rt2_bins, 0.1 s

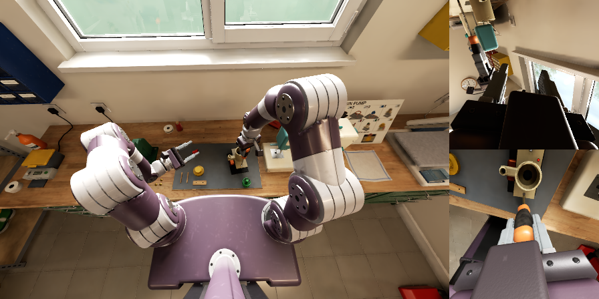R 376 -110 261, 1 1 -100, 49 -87 0, 30. L 394 145 263, 60 -80 -7, 76 54 35, 54. Base. Camera 10 0 889, 52 -1 -86, -2 -100 0

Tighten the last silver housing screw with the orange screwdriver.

0 129 127 128 128 128 175 254 128 128 128 128 128 128 108 128 128 128
